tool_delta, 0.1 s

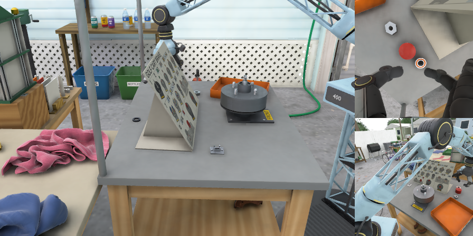R -41 475 1394, 7 99 -9, -68 -2 -74, 48, tips 0 -37 158, 30 124 158, 0 34 160, -30 121 160. Base. Camera 555, 0 44 90, 100 1 0

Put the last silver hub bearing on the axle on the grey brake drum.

R495524518500500500501t500500500i500502499m500500500r500504496 B500500500
